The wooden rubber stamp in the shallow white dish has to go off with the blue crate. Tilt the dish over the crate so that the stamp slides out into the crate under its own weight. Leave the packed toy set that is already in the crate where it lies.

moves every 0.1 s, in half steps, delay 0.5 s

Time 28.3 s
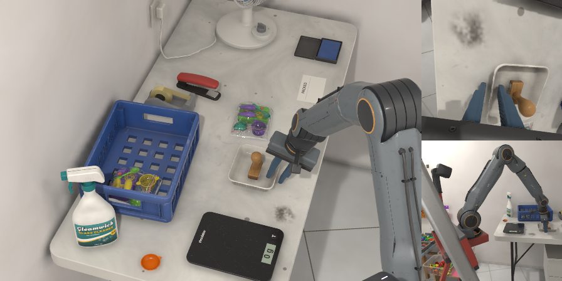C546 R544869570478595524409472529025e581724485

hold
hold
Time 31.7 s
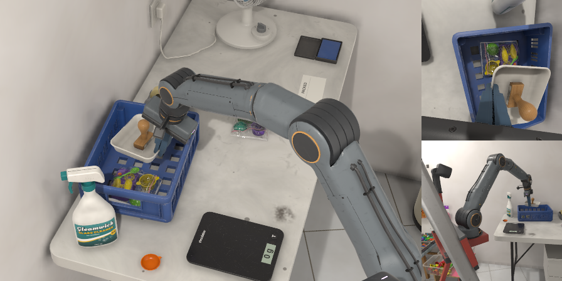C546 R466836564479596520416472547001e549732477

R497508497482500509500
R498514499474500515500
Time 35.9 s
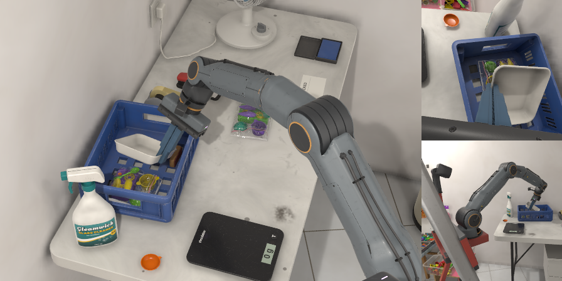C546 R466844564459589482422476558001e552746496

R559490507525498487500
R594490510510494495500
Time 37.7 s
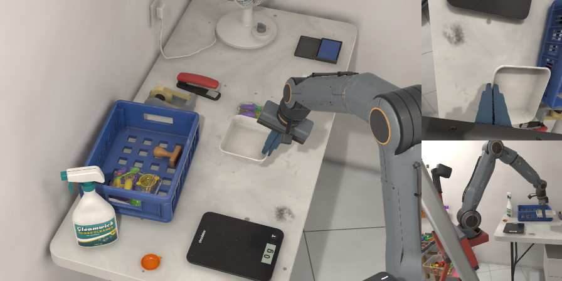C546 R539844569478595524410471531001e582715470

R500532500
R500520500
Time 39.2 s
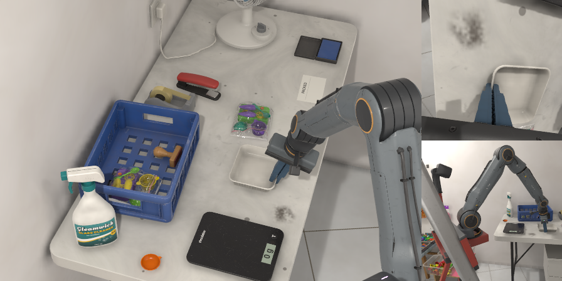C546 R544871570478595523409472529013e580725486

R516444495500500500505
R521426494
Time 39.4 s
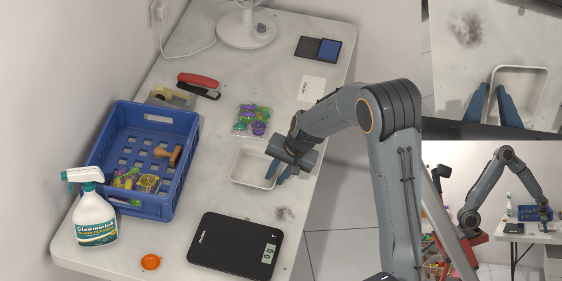C546 R544870570478595523409472529025e580725486

R523416493500500500532
R526414492
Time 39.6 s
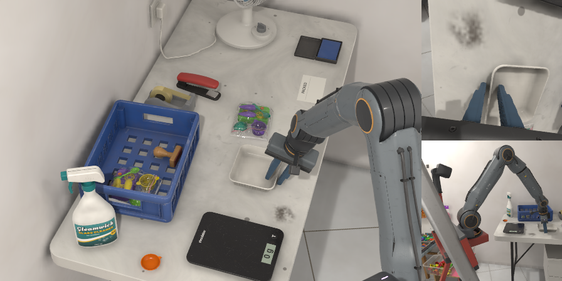C546 R544870570478595523409472529025e580725486

R523422493500500500519
R519436494
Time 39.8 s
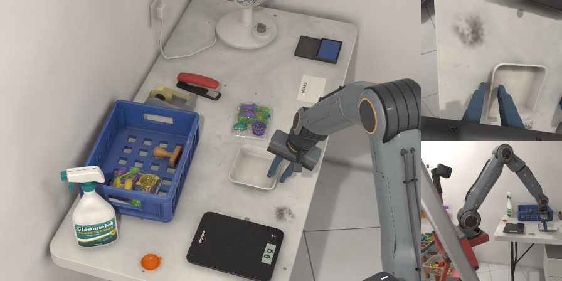C546 R545866570478595523409472529026e581723484

R509458497
R504482499
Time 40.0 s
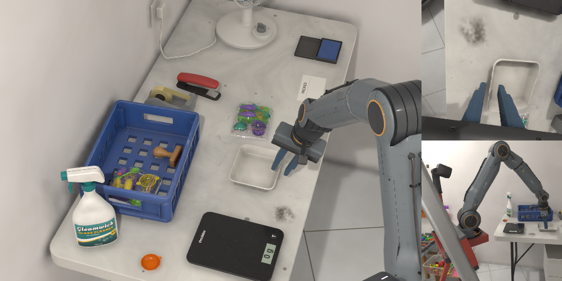C546 R548857569478595523409471529036e584720479

hold
hold
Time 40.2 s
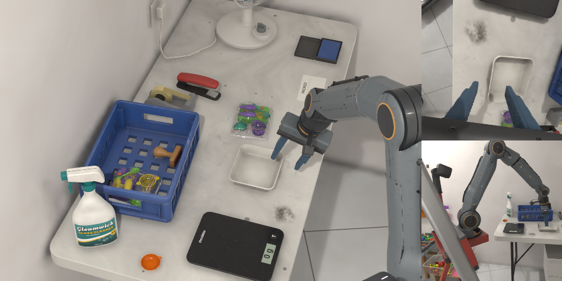C546 R551848568478595524409471529065e586716472

hold
hold
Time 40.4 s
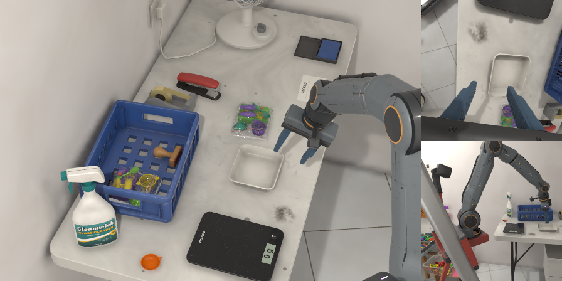C546 R552842567478595524409471529065e588714468

hold
hold
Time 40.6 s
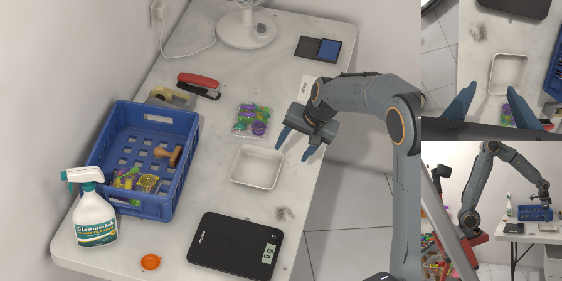C546 R553841567478595524409471529065e589713466

hold
hold
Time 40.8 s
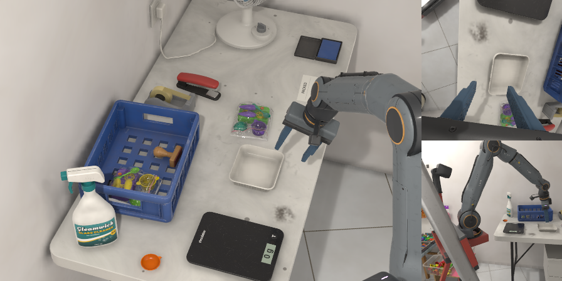C546 R553841567478595524409471529065e589713467

hold
hold
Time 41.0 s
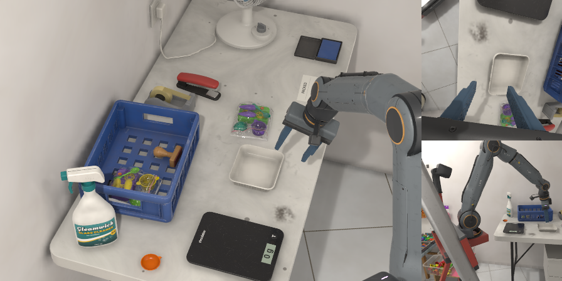C546 R553841567478595524409471529065e589713467

hold
hold
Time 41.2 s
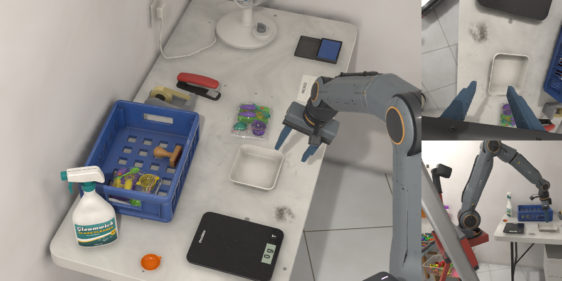C546 R553841567478595524409471529065e589713467

done
